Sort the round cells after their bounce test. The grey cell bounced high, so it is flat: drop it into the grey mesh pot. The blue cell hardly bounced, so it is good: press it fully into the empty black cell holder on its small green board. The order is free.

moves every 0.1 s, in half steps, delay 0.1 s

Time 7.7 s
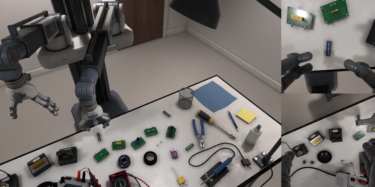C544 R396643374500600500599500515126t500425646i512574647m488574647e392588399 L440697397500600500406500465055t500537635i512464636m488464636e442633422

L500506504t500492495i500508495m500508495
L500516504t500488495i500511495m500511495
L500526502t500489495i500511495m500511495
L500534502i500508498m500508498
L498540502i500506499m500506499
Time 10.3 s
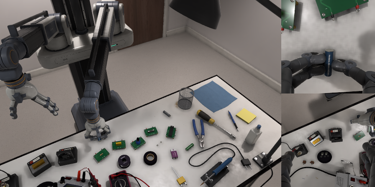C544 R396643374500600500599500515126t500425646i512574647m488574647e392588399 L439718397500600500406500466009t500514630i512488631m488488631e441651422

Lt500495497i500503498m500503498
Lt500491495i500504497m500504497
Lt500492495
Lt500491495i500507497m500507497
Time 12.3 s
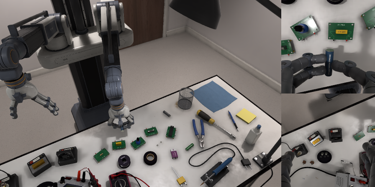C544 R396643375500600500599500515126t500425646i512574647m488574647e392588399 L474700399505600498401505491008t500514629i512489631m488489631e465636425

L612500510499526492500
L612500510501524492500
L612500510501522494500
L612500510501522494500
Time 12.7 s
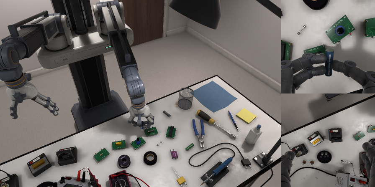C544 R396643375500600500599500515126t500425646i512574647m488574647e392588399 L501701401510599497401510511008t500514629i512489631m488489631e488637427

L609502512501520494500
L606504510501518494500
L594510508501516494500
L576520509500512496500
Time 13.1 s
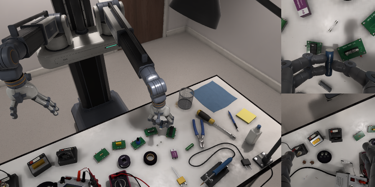C544 R396643375500600500599500515126t500425646i512574647m488574647e392588399 L523703402513599496404514525008t500514629i512489631m488489631e506639428

L552528507500506498500
L528530503
L512522503
hold
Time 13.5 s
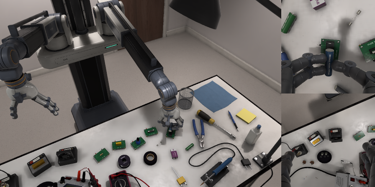C544 R396643375500600500599500515126t500425646i512574647m488574647e392588399 L531709403514599496405514527008t500514629i512489631m488489631e512644428

hold
hold
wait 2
L498496500
hold
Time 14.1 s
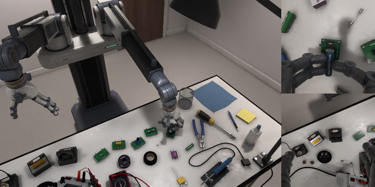C544 R396643375500600500599500515126t500425646i512574647m488574647e392588399 L531709403514599496405514527008t500514629i512489631m488489631e512644428

hold
hold
L498498500
L498500498500502498500
L500502496
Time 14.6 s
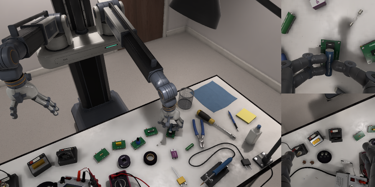C544 R396643375500600500599500515126t500425646i512574647m488574647e392588399 L531710402514599496405515528008t500514629i512489631m488489631e512645428

L500504496498502498500
L500504496
L500506500
L500506502
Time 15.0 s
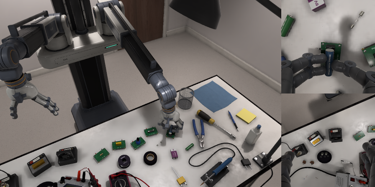C544 R396643375500600500599500515126t500425646i512574647m488574647e392588399 L531711401515599495406516529008t500514629i512489631m488489631e511646427

L500506502
L500506502
L500508502
L500508502
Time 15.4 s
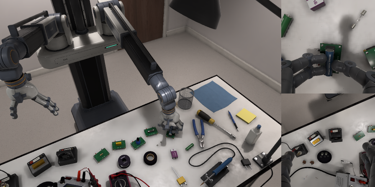C544 R396643375500600500599500515126t500425646i512574647m488574647e392588399 L531713401515599495406516529008t500514629i512489630m488489631e511648427

L498508502
L498510502
L498514502
L500512502
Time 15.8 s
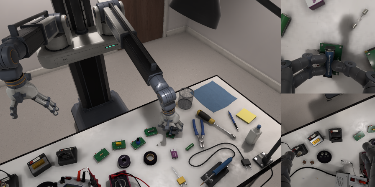C544 R396643375500600500599500515126t500425646i512574647m488574647e392588399 L531715401515599495406516528008t500514629i512489630m488489631e511649427

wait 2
L500504502t500494498i500506497m500506497
L500502502t500498499i500502499m500502499
L500500502t500501500i500499500m500499500
L500496502t500502500i500498500m500498500
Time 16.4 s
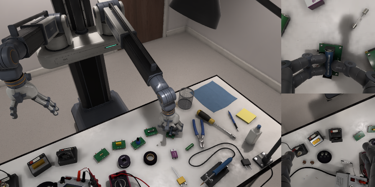C544 R396643375500600500599500515126t500425646i512574647m488574647e392588399 L531715401515599495405516528008t500514628i512489630m488489631e511649427

L500492502t500504500i500497500m500497500
L498488502t500503500
L496480502t500501500i500497500m500497500
L496476502
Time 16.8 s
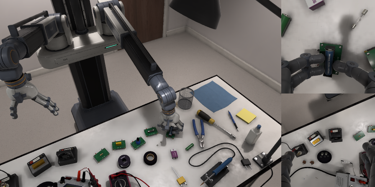C544 R396643375500600500599500515126t500425646i512574647m488574647e392588399 L531713401515599495405516529015t500517628i512486630m488486631e511648427

L498482502t500500501
L498490502
hold
hold
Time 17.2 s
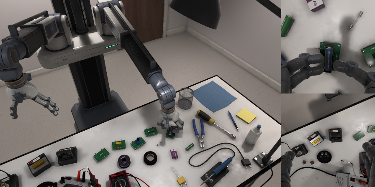C544 R396643375500600500599500515126t500425646i512574647m488574647e392588399 L530711401515599495405516529016t500517629i512484631m488484631e511646427

Lt500495500i500504500m500504500
L500498502i500505500m500505500
L500500502t500495500i500505500m500505500
L500502502t500496500i500505500m500505500
L500502502t500497500i500505500m500505500
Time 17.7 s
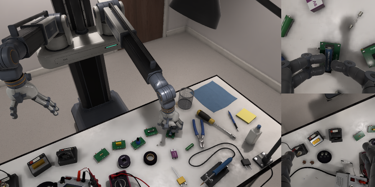C544 R396643375500600500599500515126t500425646i512574647m488574647e392588399 L530711401515599495405516529006t500512629i512489631m488489631e511646427

L500504502t500497500i500505500m500505500
L500506502t500496500i500505500m500505500
L500508502t500496500
L500508502t500501500i500501500m500501500
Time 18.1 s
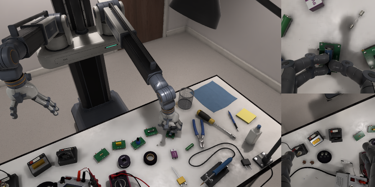C544 R396643375500600500599500515126t500425646i512574647m488574647e392588399 L530713401515599495406516529000t500508630i512494630m488494631e511647427

L500510502t500497498i500503499m500503499
L500512502t500494496i500505497m500506497
L500512502t500492495i500507497m500507497
Li500506497
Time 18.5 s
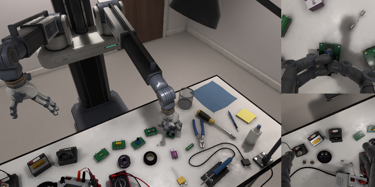C544 R396643375500600500599500515126t500425646i512574647m488574647e392588399 L530713401516599495406516529000t500506628i512497629m488497629e511648427

hold
hold
L497490506500498500500t500497498i500502499m500502499
L497470514500490502500t500505501i500494501m500494501
L497444532497466506500t500513503i500486502m500486502
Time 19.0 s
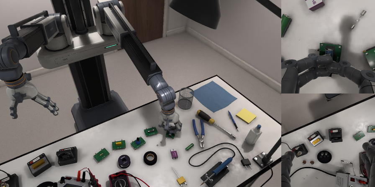C544 R396643375500600500599500515126t500425646i512574647m488574647e392588399 L530712402515599495405516527000t500505627i512498628m488498628e511646428

L495432554495438512500t500516503
L493444578495418516500t500512502i500486502m500486502
L492462592497408516500
L491478596499412514500
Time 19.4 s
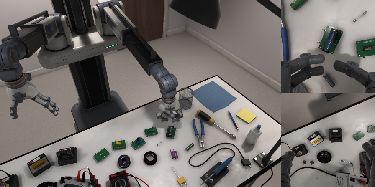C544 R396643375500600500599500515126t500425646i512574647m488574647e392588399 L529701415508600498402508480020t500520630i512483630m488483630e513636441

L492486588501424512500
L494490568501448508500
L496492548501470506500
L498496526502486502500
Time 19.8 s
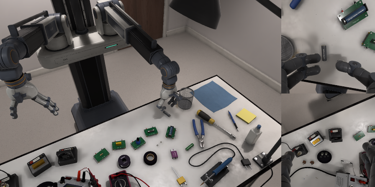C544 R396643375500600500599500515126t500425646i512574647m488574647e392588399 L528698431501600500423501437025t500522630i512479631m488479631e514634454

hold
L500498502500500500500
hold
L500500502
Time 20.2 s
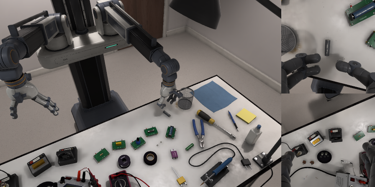C544 R396643375500600500599500515126t500425646i512574647m488574647e392588399 L528698433500600500425500434025t500522630i512479631m488479631e514634455

L502516500
L504536500500502500500
L504554502
L504562502500502500500
